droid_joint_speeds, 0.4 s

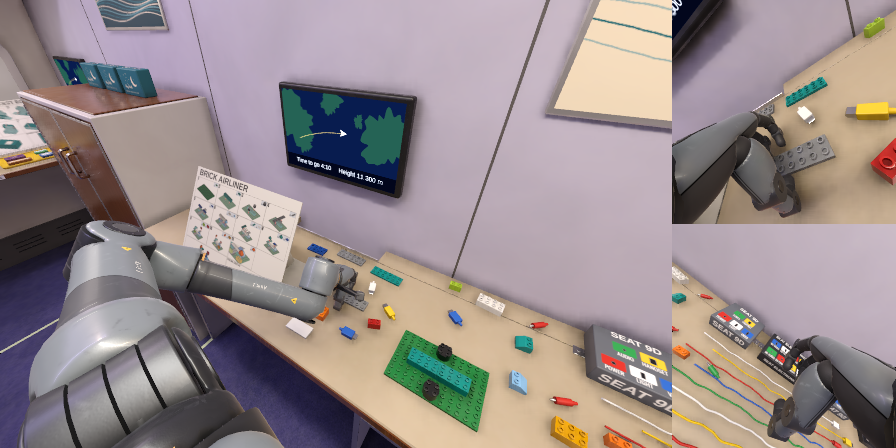R joints 24 84 -22 111 73 -58 24, 593 -376 982, 0 0 -100, 98 17 0, 26, tips 17 17 107, 27 75 108, 6 44 75, -13 41 67. L joints 1 86 -40 118 16 -48 93, 494 410 783, 5 1 -100, -90 -43 -5, 26, tips 18 -17 108, 27 -75 109, 6 -44 75, -13 -40 67. Torso joints 620. Base. Head 45 35. Camera 113 63 1392, 58 58 -57, 71 -71 0

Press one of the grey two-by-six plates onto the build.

[0.02, -0.02, -0.02, -0.01, -0.01, -0.02, 0.00, 0.73, 0.000, 0.000, 0.000, 0.000, 0.000, 0.000, 0.000, 0.000, 0.000, 0.000, 0.000, 0.000, 0.01, -0.06, -0.03, -0.06, -0.03, 0.01, -0.02, 0.82, 0.000, -0.012, 0.000, -0.001, 0.019, 0.000, 0.000, 0.000, 0.000, 0.000, 0.000, 0.000, 0.000, 0.000, 0.000, 0.000, 0.00, 0.00]
